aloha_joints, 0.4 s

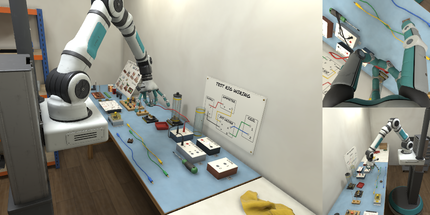R joints -36 32 104 -22 53 -17, 514 236 208, 9 -31 -95, 39 89 -25, 5, tips 0 -3 131, 89 -29 145, 6 5 131, -13 16 130, -89 -29 145. Torso joints 784. Base. Camera -39 -802 665, 47 80 -36, 87 -48 7
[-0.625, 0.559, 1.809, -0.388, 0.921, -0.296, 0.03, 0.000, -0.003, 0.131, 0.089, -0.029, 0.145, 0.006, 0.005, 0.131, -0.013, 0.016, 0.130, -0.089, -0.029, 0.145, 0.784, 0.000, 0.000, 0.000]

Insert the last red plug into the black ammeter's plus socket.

[-0.530, 0.536, 1.891, -0.655, 0.944, -0.283, 0.00, 0.000, 0.009, 0.120, 0.090, -0.029, 0.145, -0.003, -0.004, 0.122, -0.007, 0.009, 0.125, -0.089, -0.029, 0.145, 0.784, 0.000, 0.000, 0.000]
